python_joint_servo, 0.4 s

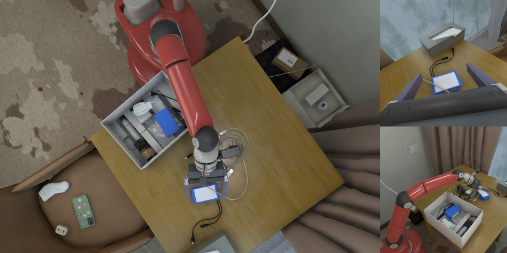R joints 27 22 14 69 149 -38 28, 715 -253 113, 70 -44 -56, -50 -86 6, 108. Torso joints 185. Camera 549 -211 1050, -6 5 -100, 57 82 1
arm.servo_j([0.465, 0.388, 0.245, 1.210, 2.598, -0.655, 0.487])
arm.gripper.move(0.108)
torso.move(0.185)

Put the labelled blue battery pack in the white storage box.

arm.servo_j([0.513, 0.409, 0.310, 1.212, 2.581, -0.617, 0.464])
